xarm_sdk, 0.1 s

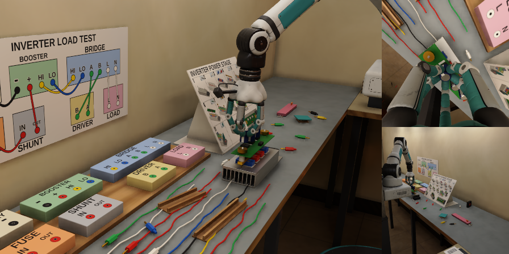R 433 518 141, 0 0 -100, 0 -100 0, 19, tips 0 -17 145, 16 -5 145, 10 14 145, -10 15 145, -17 -5 146. Base. Camera 37 1657 523, 43 -85 -30, -89 -46 5
arm.set_servo_cartesian([432.8, 518.5, 141.3, -179.9, -0.1, 0.2])
arm.set_gripper_position(102)
arm.move_thumb(0.0, -16.6, 145.3)
arm.move_index(16.1, -5.5, 145.4)
arm.move_middle(10.3, 14.3, 145.4)
arm.move_ring(-10.5, 14.7, 145.4)
arm.move_little(-16.6, -5.5, 145.6)
base.move(0.0, 0.0, 0.0)

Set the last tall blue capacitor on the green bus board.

arm.set_servo_cartesian([433.2, 516.6, 142.1, -179.8, -0.1, 0.2])
arm.set_gripper_position(22)
arm.move_thumb(0.0, -4.4, 138.6)
arm.move_index(-0.9, 1.3, 134.4)
arm.move_middle(-1.0, -1.6, 134.6)
arm.move_ring(-0.4, -1.3, 134.4)
arm.move_little(1.6, 1.7, 134.1)
base.move(-0.1, 0.2, 0.0)
